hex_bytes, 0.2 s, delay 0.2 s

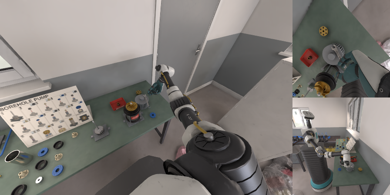R 26 544 590, -77 43 -48, 24 88 41, 21, tips 15 29 125, 23 65 125, 6 65 125, -10 40 66, -22 39 60. Base. Head -35 45. Camera 716, 0 71 70, 100 0 0

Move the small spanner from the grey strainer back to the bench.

7FE8027F5800800800C5D8008008008008008008008008008008008008008008007FF7F97FF800800
